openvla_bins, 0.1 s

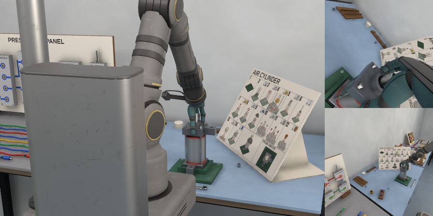R 106 63 1481, 3 96 27, 33 -26 91, 60, tips 12 3 105, 17 75 106, 3 76 105. Base. Camera 1414, -2 -96 -27

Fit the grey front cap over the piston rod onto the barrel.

128 131 129 128 128 128 143 128 128 128 128 128 128 128 128 128 128 128 128
